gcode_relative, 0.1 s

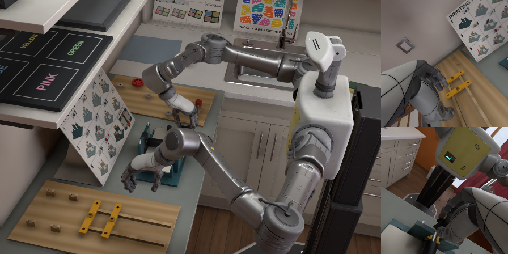R 519 42 166, -1 0 -100, -100 4 1, 16, tips 16 34 134, 25 66 135, 6 65 135, -11 64 131. L 567 424 212, 0 0 -100, -100 -1 0, 47, tips 13 -19 134, 25 -82 135, 6 -83 135, -12 -83 131. Base. Camera 282 1447 1235, 12 -79 -60, -98 -19 6

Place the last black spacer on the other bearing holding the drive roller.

T1 G91 G1 X-0.2 Y2.4 Z-5.1 A0.0 B0.0 C0.0 S0.7
T2 G91 G1 X0.0 Y0.0 Z0.0 A0.0 B0.0 C0.0 S46.5
